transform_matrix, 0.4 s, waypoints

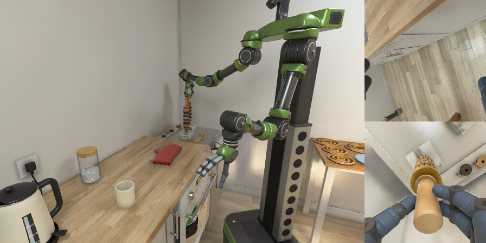R 380 -818 1208, 2 -1 -100, 91 41 1, 16, tips 0 -17 144, 12 17 145, -12 16 146. L 583 464 1095, 61 29 -74, -66 -32 -68, 126, tips 0 75 145, 12 -74 147, -12 -74 147. Base. Camera 816 1083 1513, -18 -94 -28, -98 19 -1
right matrix: -0.413 0.911 0.015 0.380 0.911 0.413 -0.006 -0.818 -0.011 0.011 -1.000 1.208; gripper: 0.016; thumb: 0.000 -0.017 0.144; index: 0.012 0.017 0.145; middle: -0.012 0.016 0.146
left matrix: 0.435 -0.662 0.610 0.583 -0.900 -0.322 0.293 0.464 0.002 -0.677 -0.736 1.095; gripper: 0.126; thumb: 0.000 0.075 0.145; index: 0.012 -0.074 0.147; middle: -0.012 -0.074 0.147
base: 0.000 0.000 0.000

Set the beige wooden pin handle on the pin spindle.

right matrix: -0.346 0.938 0.001 0.378 0.938 0.346 0.003 -0.818 0.002 0.002 -1.000 1.208; gripper: 0.021; thumb: 0.000 -0.020 0.145; index: 0.012 0.020 0.146; middle: -0.012 0.020 0.146
left matrix: 0.435 -0.662 0.611 0.583 -0.900 -0.321 0.294 0.464 0.001 -0.678 -0.735 1.096
